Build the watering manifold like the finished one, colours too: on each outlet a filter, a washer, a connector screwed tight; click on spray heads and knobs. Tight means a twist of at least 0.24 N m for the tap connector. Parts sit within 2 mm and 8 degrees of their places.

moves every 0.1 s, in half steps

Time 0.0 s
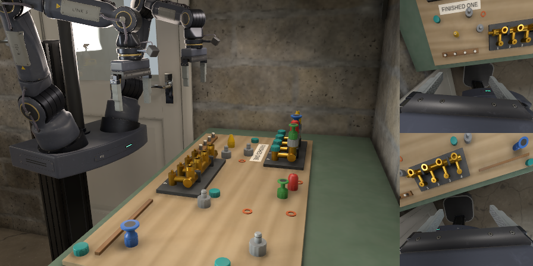C516 R448550495500600500447500415110e372473501 L492546579500600500447500415110e442472637

R498498502 L498498502
L498506502
L498518500
L498528500
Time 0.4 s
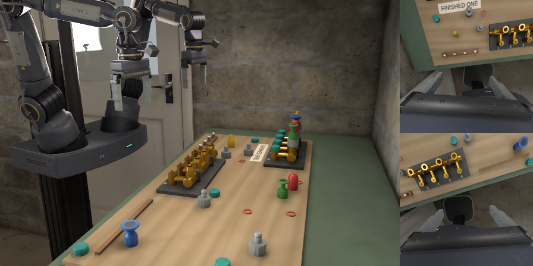C516 R448549495500600500447500415110e372473501 L492549579500600500447500415110e442472637

L498532502
L498526502
L500512502
L498504502
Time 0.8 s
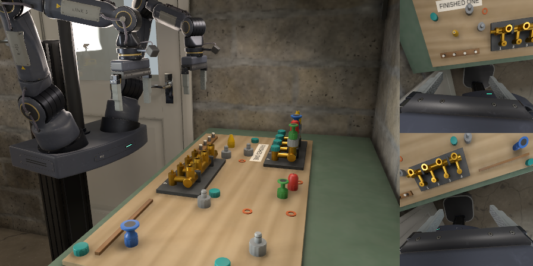C516 R448549495500600500447500415110e372473501 L492554579500600500447500415110e443472636

hold
L498500500
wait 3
L498498502
hold
L496498501
hold
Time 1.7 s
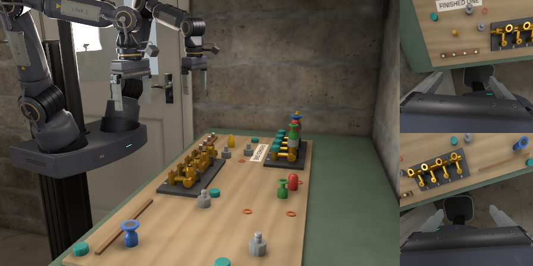C516 R448549495500600500447500415110e372473501 L492554579500600500447500415110e443472636

L498498502
hold
B501499501
B506495504
B514487509
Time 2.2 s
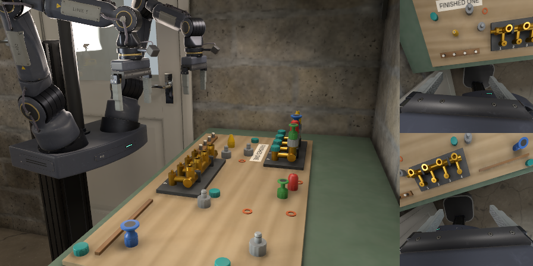C516 R449549494500600500447500415110e373473500 L492554579500600500447500415110e443472635

B524478515
B533470520
B539465524
B544460528
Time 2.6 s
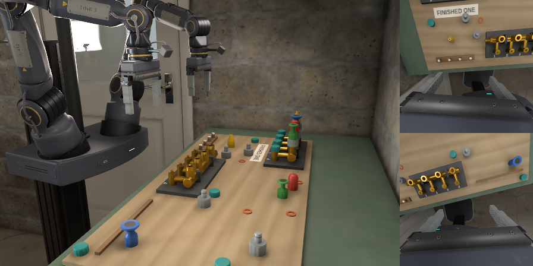C516 R459549481500600500452500412110e383473482 L497554568500600500452500412110e445472621

B546458529
B546459529
R498498502 B546460529
B540464525
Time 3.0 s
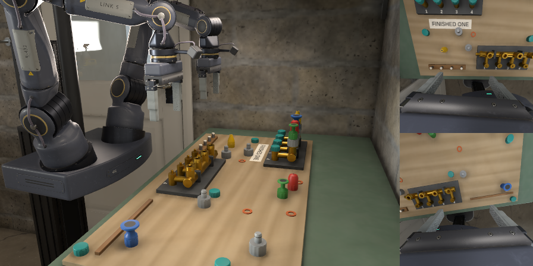C516 R476550462500600500460500408110e400473457 L506554552500600500460500408110e449472601

B535469522
B526476517
B518484511
B508492505
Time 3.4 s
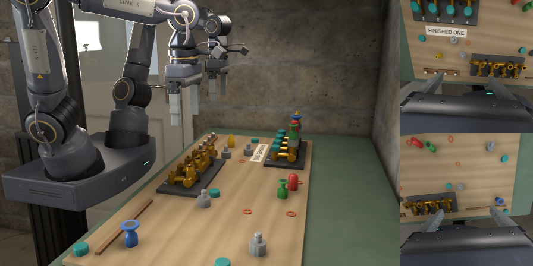C516 R487550451500600500465500406110e411473442 L512554543500600500465500406110e452472589

hold
hold
hold
hold
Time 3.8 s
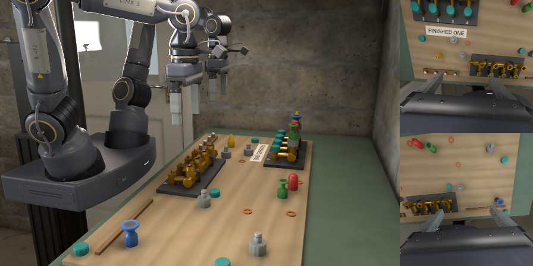C516 R487549451500600500465500406110e411473442 L512554544500600500465500406110e453472589

hold
hold
hold
R498502487 L492510509
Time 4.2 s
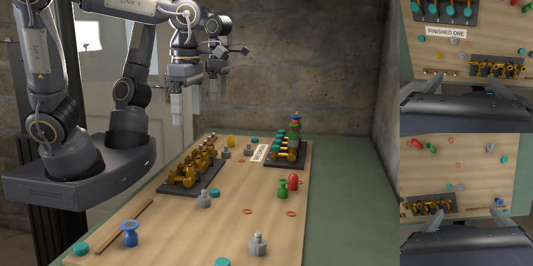C516 R487550451500600500465500406110e411473442 L513554543500600500465500406110e453472589

R499508469 L485524518500500500460
R500518443 L474546532500500500460
R500528423 L466564545500500500460
R500534409 L461578550
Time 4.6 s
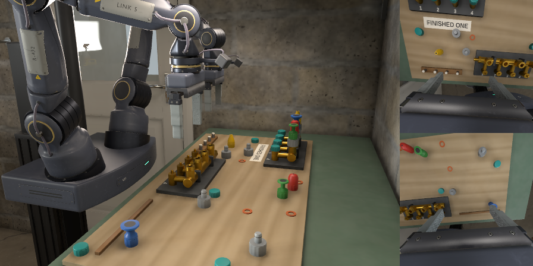C516 R487554437500600500465500406110e412474440 L507566551500600500465500406102e450472591

R501538403 L458584553500498500500
R502540409498498500500 L461582550500498498460
R500542423 L466578543500500498460
R499536447 L472568534500500500468
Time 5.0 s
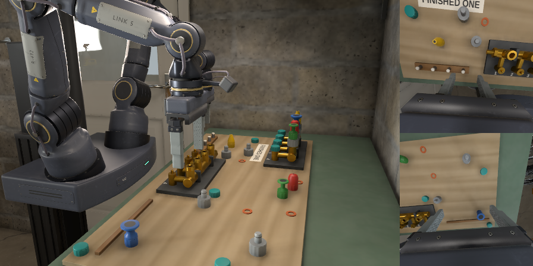C516 R488564419499600500466500406110e416477435 L499584561500600500466500406044e449472592

R499528471500500498500 L479556527
R500512490 L487542518
L490534510
R498500502 L495524503
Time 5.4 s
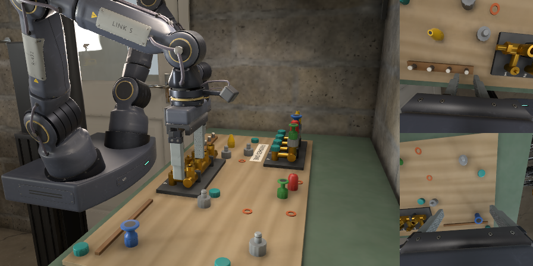C516 R488566416500600500466500406110e417478434 L497593564500600500466500406034e455473590

L498514502
L498508502
hold
L500500500
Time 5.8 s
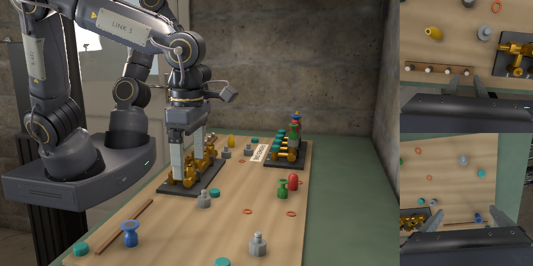C516 R488566416500600500466500406110e417478434 L497595564500600500466500406034e457473589

L500500500
hold
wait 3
R498498502
R496496501
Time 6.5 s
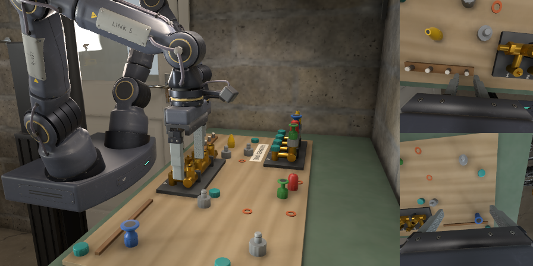C516 R488566416500600500466500406110e417478434 L497595564500600500466500406034e457473589

hold
hold
hold
L496510501
L494524501
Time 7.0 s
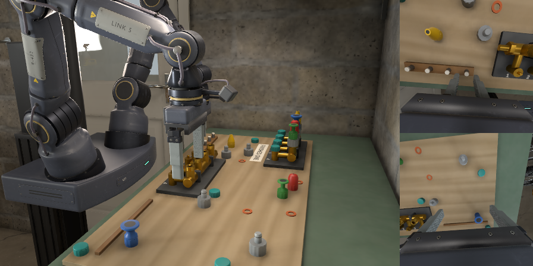C516 R488566416500600500466500406110e417478434 L497596564500600500466500406034e458473589

L496534499
L496538499
L496528501
L498514502
